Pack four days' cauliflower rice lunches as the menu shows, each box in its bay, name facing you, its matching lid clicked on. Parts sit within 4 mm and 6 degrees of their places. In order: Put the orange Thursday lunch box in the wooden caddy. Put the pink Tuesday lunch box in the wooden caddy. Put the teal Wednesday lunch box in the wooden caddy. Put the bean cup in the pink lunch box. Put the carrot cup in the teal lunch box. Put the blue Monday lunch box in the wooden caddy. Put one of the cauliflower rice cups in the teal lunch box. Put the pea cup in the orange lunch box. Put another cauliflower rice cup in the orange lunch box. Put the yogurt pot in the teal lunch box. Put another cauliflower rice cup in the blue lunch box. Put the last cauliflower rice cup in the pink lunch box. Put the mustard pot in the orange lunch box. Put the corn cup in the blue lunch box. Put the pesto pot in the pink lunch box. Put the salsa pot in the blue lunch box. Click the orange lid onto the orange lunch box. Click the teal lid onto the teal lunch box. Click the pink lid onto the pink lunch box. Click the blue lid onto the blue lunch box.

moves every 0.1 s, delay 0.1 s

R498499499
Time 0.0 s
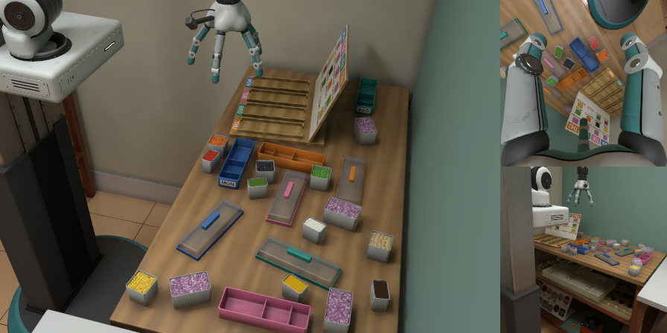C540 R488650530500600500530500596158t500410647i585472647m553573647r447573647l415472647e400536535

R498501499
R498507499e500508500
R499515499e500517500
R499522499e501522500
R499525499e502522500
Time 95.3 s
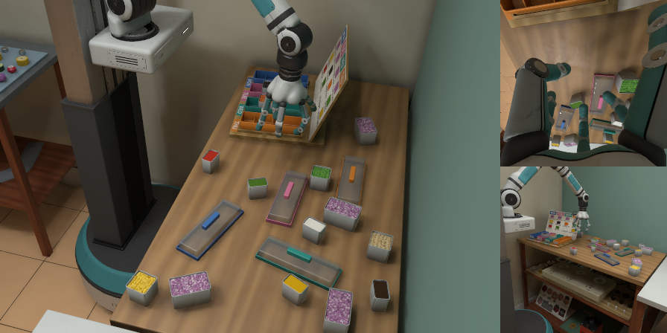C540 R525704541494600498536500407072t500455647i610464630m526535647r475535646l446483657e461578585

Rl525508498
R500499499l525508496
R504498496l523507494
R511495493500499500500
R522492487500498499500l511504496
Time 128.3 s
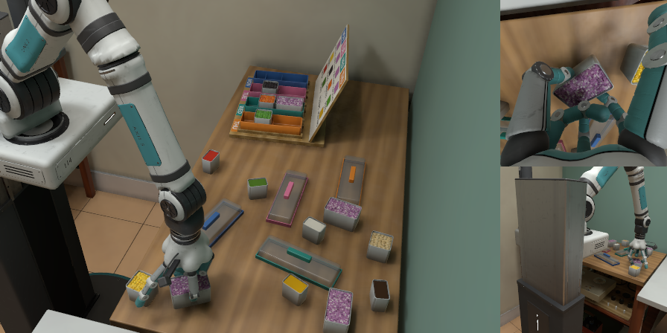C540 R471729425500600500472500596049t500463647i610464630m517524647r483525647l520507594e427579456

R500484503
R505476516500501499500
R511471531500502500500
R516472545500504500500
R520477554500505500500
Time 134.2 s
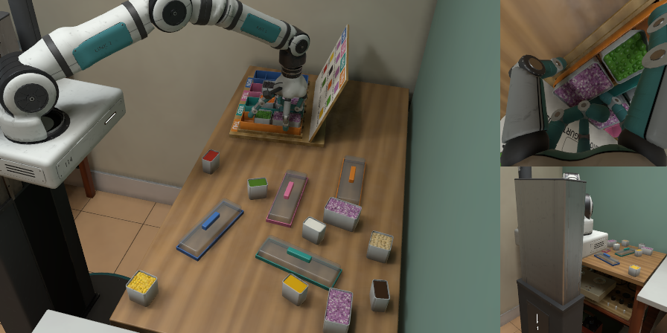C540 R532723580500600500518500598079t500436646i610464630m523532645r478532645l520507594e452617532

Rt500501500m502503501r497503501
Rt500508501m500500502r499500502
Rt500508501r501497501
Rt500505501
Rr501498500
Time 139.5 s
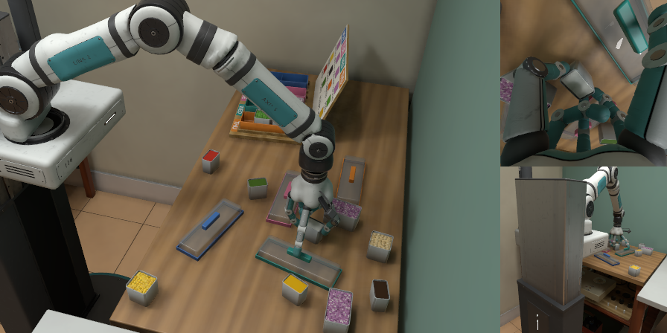C540 R539728472500600500418500558041t500451647i610464630m511515648r489515648l520507594e458604481

Rt500504500m493490494r507489495
Rt500506499m493490493r506490494
Rt500510499
R499498500t500514498m497495496r503494495
R499492500
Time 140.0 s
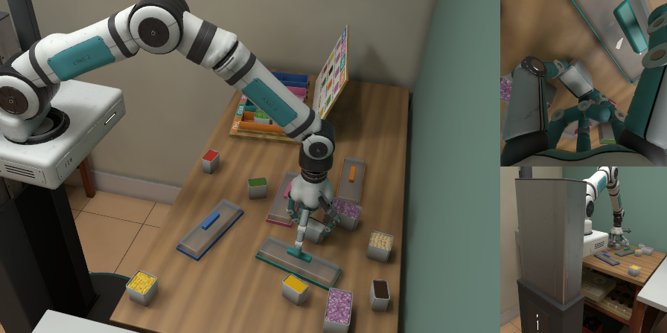C540 R539728472500600500418500558035t500449647i610464630m507510645r492511646l520507594e457604481

R498484503500501500500
R495475514500504499500
R491470528500507500500
R488471542500509500500
R486476551500512500500
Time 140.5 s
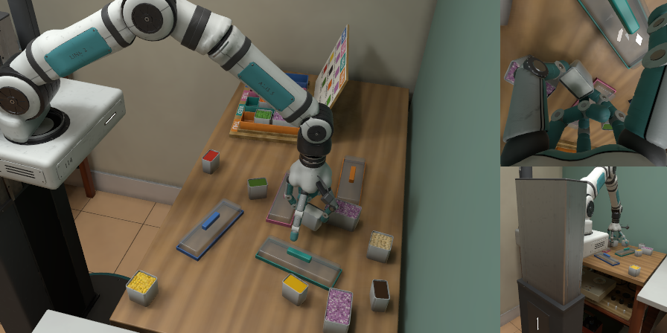C540 R537717481500600500423500564036t500451648i610464630m507512645r492512646l520507594e452594487

R485480556500513500500
R485483557500513500500
R485486557501513500500
R484487557501513500500
R484488557501514500500
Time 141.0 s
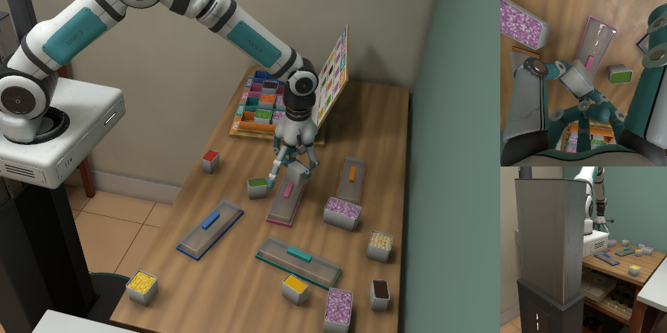C540 R529708512501600499441501581036t500451648i610464630m507512645r492512646l520507594e445587501

R484490558501514501500
R485490558501513501500
R484490558500513500500
R484490558500514500500
R484489558501514500500
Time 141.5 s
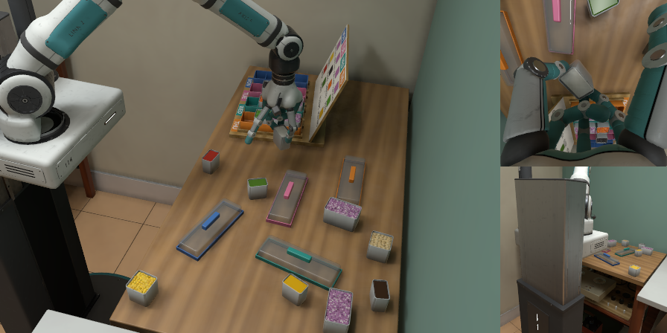C540 R521703544500600499463501593036t500451648i610464630m507512645r492512646l520507594e440586514

R484490557501513500500
R484491557501513500500
R484493558501513500500
R484496558500514500500
R484498558500514500500
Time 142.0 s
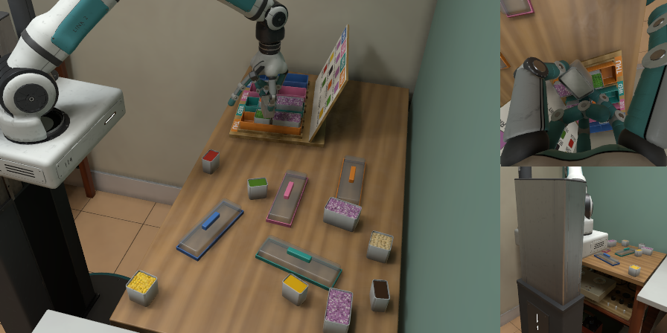C540 R513699576500600500488500599036t500451648i610464630m507512645r492512646l520507594e437590528

R485501557501513500500
R486505553501512500500
R487509547501511500500
R489513535501508500500
R492515523501506500500
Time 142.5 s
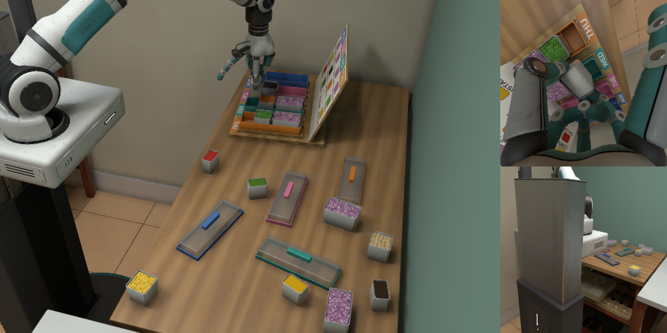C540 R506703605500600499511501599036t500451648i610464630m507512645r492512646l520507594e436601541

R496513512
R498510505
R498505501500500499500
hold
hold
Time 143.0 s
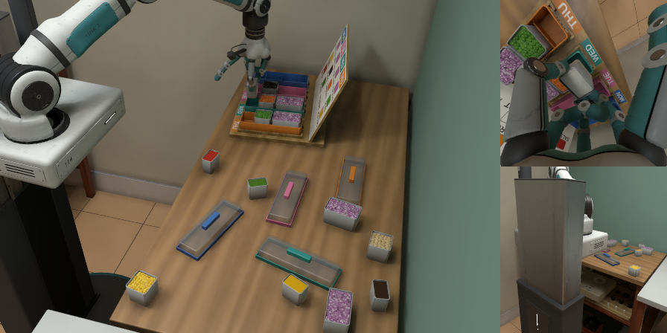C540 R505709610500600500515500599036t500451648i610464630m507512645r492512646l520507594e437605544

hold
hold
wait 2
R500500499502502499500
R500502499503504499500
R500509499503504499500
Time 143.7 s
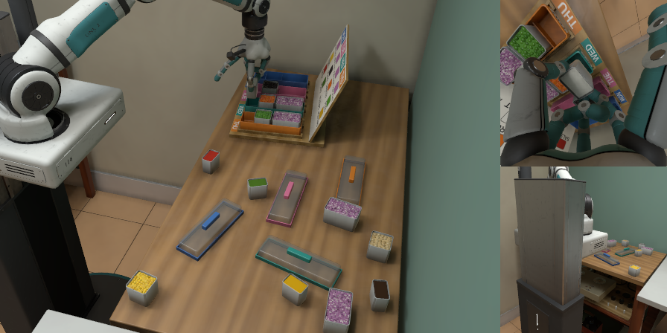C540 R505709610501600501517499599036t500451648i610464630m507512645r492512646l520507594e437605544

R499516499
R499518499501501499500
R499516499
R499514499
R499513499
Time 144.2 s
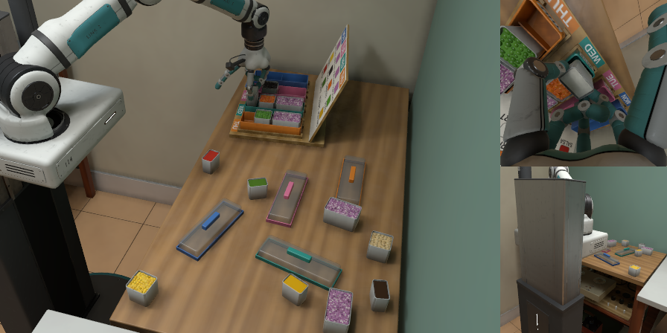C540 R505718610502600504520496598036t500451648i610464630m507512645r492512646l520507594e438608545

R499512499
R498509500
R498504500
hold
hold
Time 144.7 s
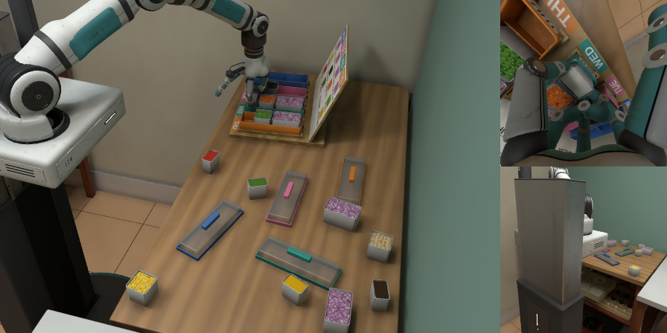C540 R505723610502600504520496598036t500451648i610464630m507512645r492512645l520507594e439611545

R499500499t500483499m506508500r494508500
Rt500474497
Rt500467494m506508499r494508499
Rt500493499m506508499r494508499
Rt500511501m508510500r492510500
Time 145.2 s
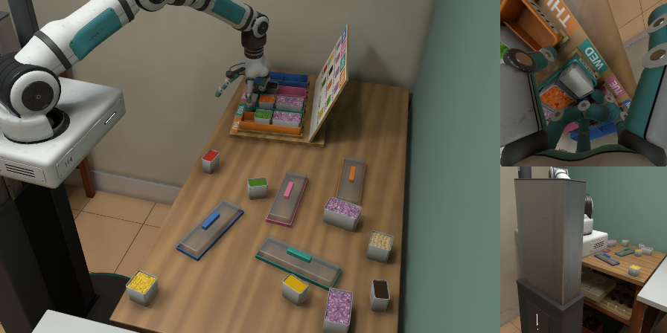C540 R505723610502600504520496598068t500423644i610464630m513520644r486520644l520507594e439611545

Rt500518503m510513502r490512502
Rt500513501m510512502r491512502
Rm507508502
Rt500503500r497504501
hold
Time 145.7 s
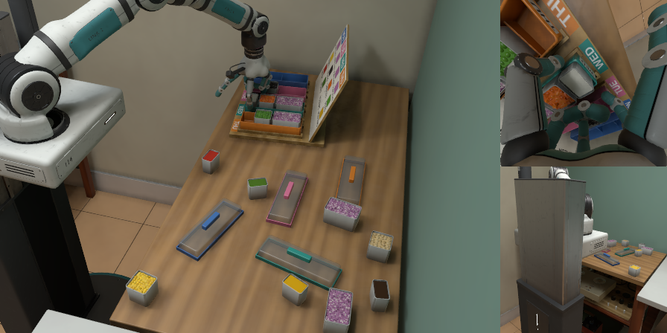C540 R505723610502600504520496598079t500442646i610464630m525534646r475534646l520507594e439611545

hold
R498492499
R499484498
R501476490500502500500
R503472479500505500500
R507474463500508500500
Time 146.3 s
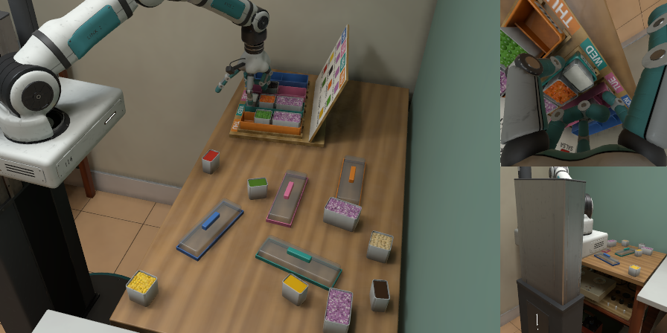C540 R506716607502600504522496597079t500443646i610464630m525534646r475535647l520507594e438604542

R510480450500511500500
R512485443500513500500
R513489441500514500500
R512492440499514500500
R512493440499514500500
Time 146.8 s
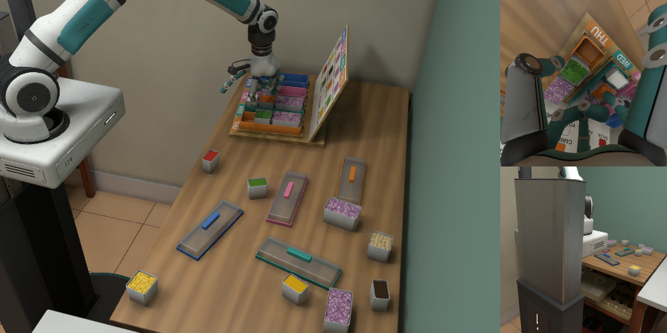C540 R512708579503600504543495590079t500443646i610464630m525535646r475535647l520507594e438590526

R512494441500514500500
R512496441500514500500
R512497441499513500500
R513497441499513500500
R513497440500514500500
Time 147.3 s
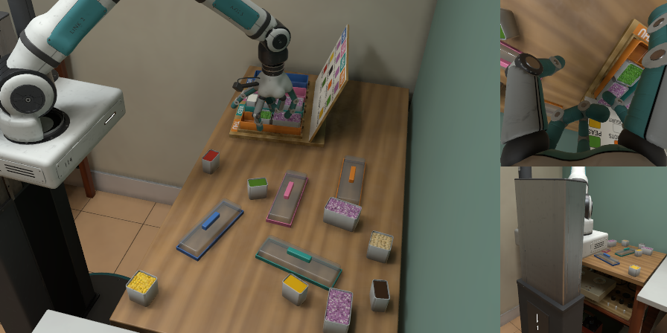C540 R520706547504600503565496576079t500443646i610464630m525535646r475535647l520507594e440584512

R512498440500514500500
R512498440500514500500
R512499441500514500500
R512499441500514500500
R512500441500513500500
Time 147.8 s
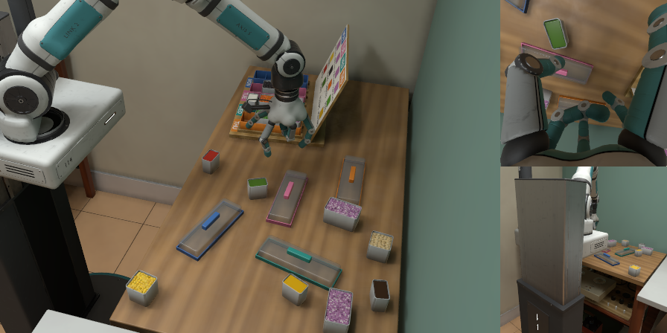C540 R528705511504600503584495554079t500443646i610464630m525535646r475535647l520507594e443584498

R512499440500513500500
R513498440499514499500
R512499441499514499500
R512500441500514500500
R512500441500514500500
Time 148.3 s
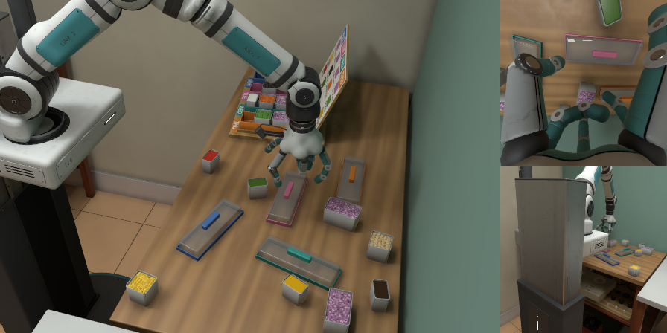C540 R534705482505600502594495534079t500443646i610464630m525535646r475535647l520507594e446587484

R513501440500513499500
R513501441499513499500
R512502441499514500500
R512503441500514500500
R512504440500514499500
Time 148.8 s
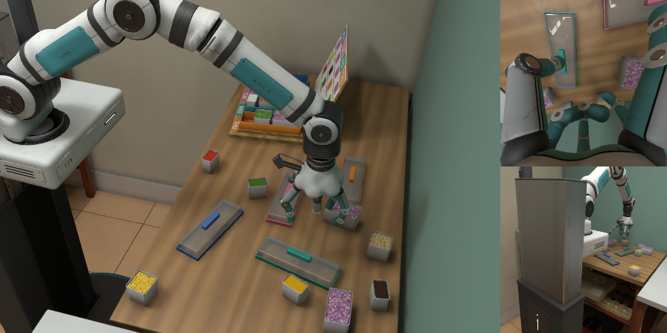C540 R542707450505600501600495508079t500443646i610464630m525535646r475535647l520507594e452598470

R512506441499513499500
R512508442499513500500
R511511446500512500500
R509513453500511499500
R507515464499509499500
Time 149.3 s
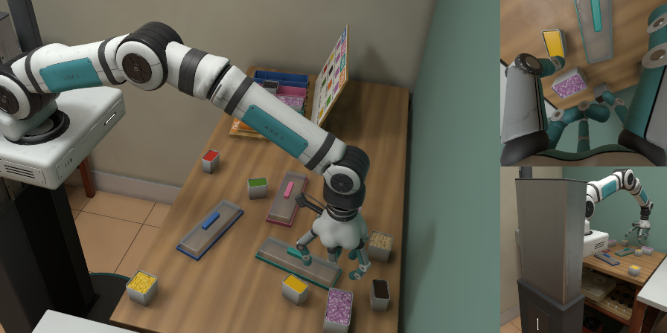C540 R549712419504600500599496484079t500443646i610464630m525535646r475535647l520507594e457618456

R505515475499506499500
R502513486
R500510494500501500500
R499505499
R499501500
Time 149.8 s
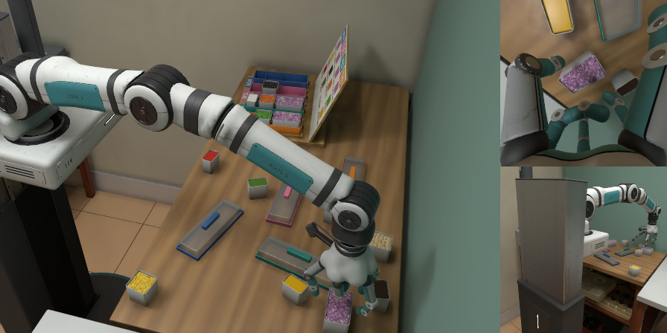C540 R551719410504600499597495476079t500443646i610464630m525534646r475535647l520507594e459630452

R499499500499500499500
hold
hold
hold
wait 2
R499499501
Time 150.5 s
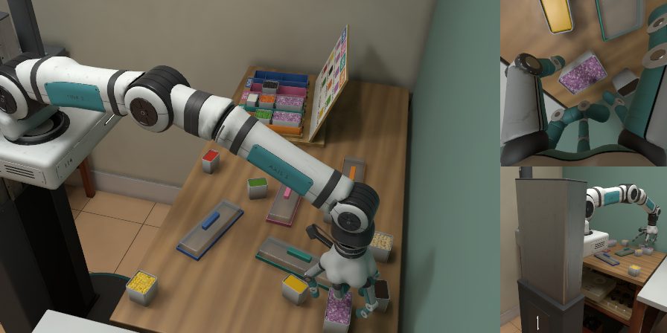C540 R551719410505600498597495476079t500443646i610464630m525534646r475535647l520507594e459629452

hold
hold
R498499501
hold
hold
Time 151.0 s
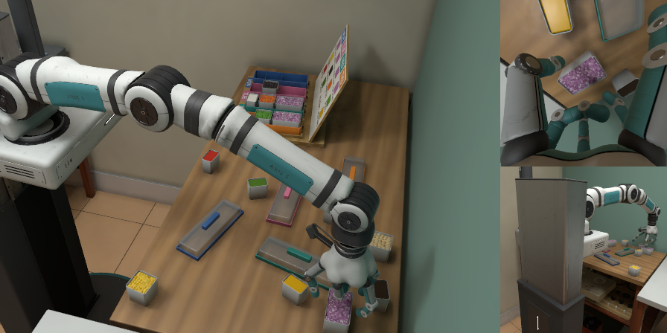C540 R551719410505600498597495476079t500443646i610464630m525535646r475535647l520507594e459628452

R499504500
R498510500501500500500
R498516500
R498517500
R498514500
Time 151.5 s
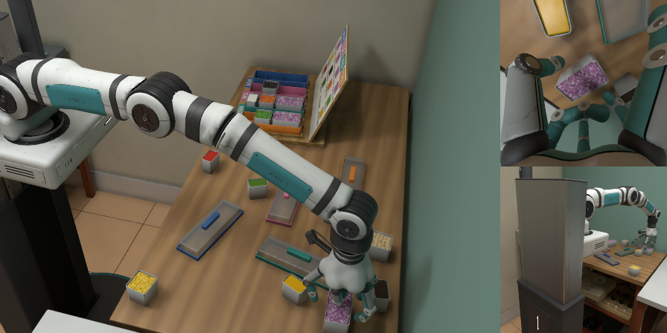C540 R551726410505600499597495476079t500443646i610464630m525535646r475535647l520507594e459633452

R498509500
R499504500
hold
hold
hold
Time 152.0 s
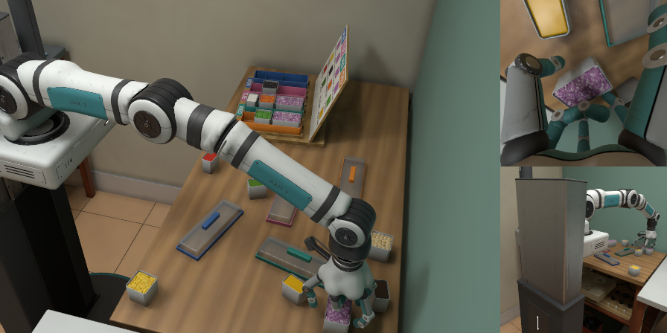C540 R551728410505600499597495476079t500443646i610464630m525534646r475535647l520507594e460635452

Rt500523500m493490500r507490500
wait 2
Rm497496500
Rt500505500m497496500r503496500
Rt500508499m496495499r504494498
R498499500t500510498m494493498r505493497
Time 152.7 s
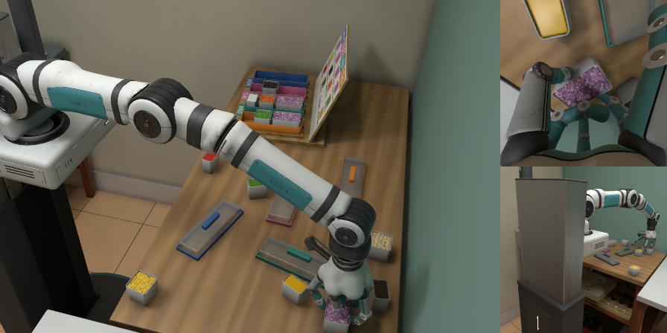C540 R551728410505600499597495476051t500464648i610464630m519527648r481526648l520507594e460635452

Rt500512496m494491497r506491496
Rt500513495m494490496r507490495
Rt500514494m494489495r507489495
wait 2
R499493500
R498486502
R496476509500498500500
R493469518500496500500
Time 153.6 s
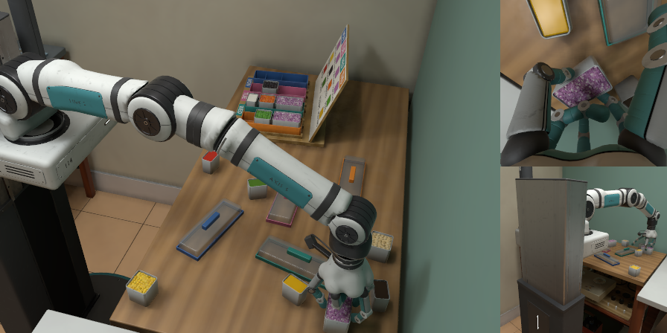C540 R551725411505600499597495476050t500464647i610464630m518526647r482526647l520507594e459629453

R490467531500492500500
R487470540500489500500
R486476542500489500500
R487482540500490500500
R489487533500492500500
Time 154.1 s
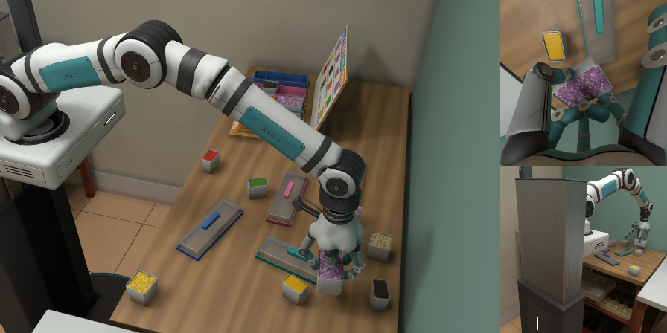C540 R545711429505600500600494493050t500464647i610464630m518526647r482526647l520507594e454604463

R491490525501494501500
R494494517501495501500
R496496510
R497497504500499500500
hold
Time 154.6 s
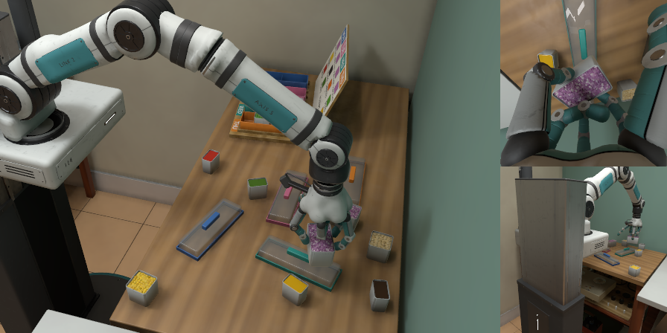C540 R542707440505600500600495502050t500464647i610464630m518526647r482526647l520507594e452599467

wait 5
R499499499
hold
hold
hold
B500504500
B499513500
